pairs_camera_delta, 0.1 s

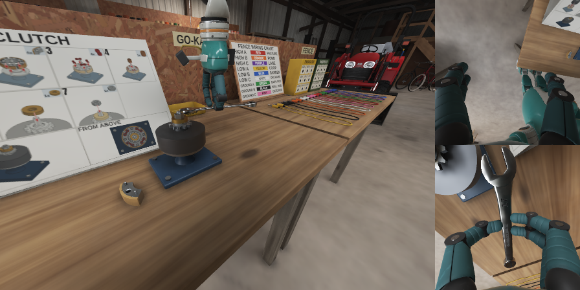R -7 -99 389, 0 82 57, -29 -55 79, 11, tips 0 -16 130, 12 12 131, -12 12 131. L -490 -132 -203, 0 87 50, 70 -36 62, 126, tips 0 75 145, 12 -74 147, -12 -74 147. Base. Head -46 30. Camera 211, 0 -87 -50

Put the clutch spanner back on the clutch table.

R: position x=+5 y=+3 z=+28 rotation rx=-0.5 ry=+13.5 rz=+7.7 grip=-11 thumb thumb_x=+0 thumb_y=+8 thumb_z=-5 index index_x=+0 index_y=-6 index_z=-3 middle middle_x=+0 middle_y=-7 middle_z=-5 | L: position x=+0 y=+0 z=+0 | base forward=+0 left=+0 turn_left=+0.0
